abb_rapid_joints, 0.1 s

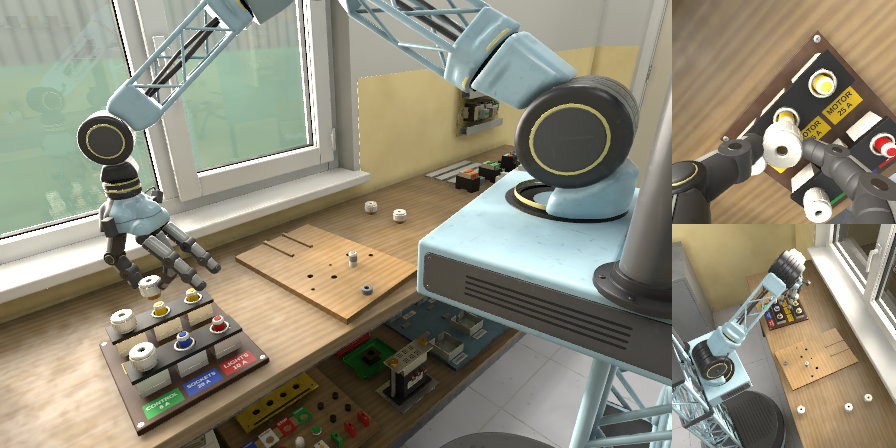R joints -3 54 42 93 -43 51 -148, 681 371 137, -1 0 -100, -87 -49 1, 32, tips 0 -30 176, 30 125 157, 0 25 178, -30 125 157. Torso joints 551. Camera -50 644 544, 60 -69 -41, -77 -64 -5
MoveAbsJ [-3.1,53.8,41.7,92.7,-43.1,51.2,-147.8], vmax, fine, tool0;
g_MoveTo 32.3;
Set_thumb [0.0,-30.2,176.2];
Set_index [30.3,124.7,156.8];
Set_middle [0.0,25.5,178.3];
Set_ring [-30.3,124.6,156.8];
Set_torso [551.5];

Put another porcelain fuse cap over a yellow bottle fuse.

MoveAbsJ [-3.0,53.6,41.7,93.1,-43.2,50.8,-147.6], vmax, fine, tool0;
g_MoveTo 17.4;
Set_thumb [0.0,-19.6,173.3];
Set_index [30.3,124.7,156.7];
Set_middle [0.0,10.9,173.4];
Set_ring [-30.3,123.9,157.5];
